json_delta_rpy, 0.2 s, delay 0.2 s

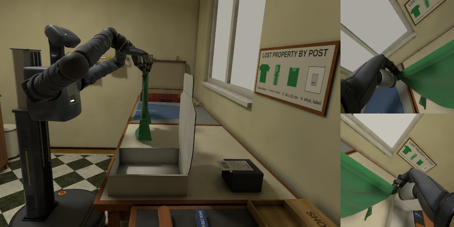R 517 -110 383, 30 2 -95, 95 7 30, 0, tips 14 50 120, 26 55 125, 3 57 125, -12 50 122, -27 52 109. L 496 186 385, 30 2 -95, -95 -7 -30, 0, tips 14 -46 121, 17 -60 125, 4 -57 124, -13 -53 121, -28 -55 109. Base. Camera 645 -1187 442, 1 97 -23, 100 1 5

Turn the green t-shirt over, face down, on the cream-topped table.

{"right": {"position": {"x": 11.9, "y": 0.9, "z": -11.9}, "rotation": {"roll": -0.1, "pitch": 0.6, "yaw": 0.0}}, "left": {"position": {"x": 12.8, "y": 1.1, "z": -11.9}, "rotation": {"roll": -0.1, "pitch": 0.6, "yaw": 0.0}}}
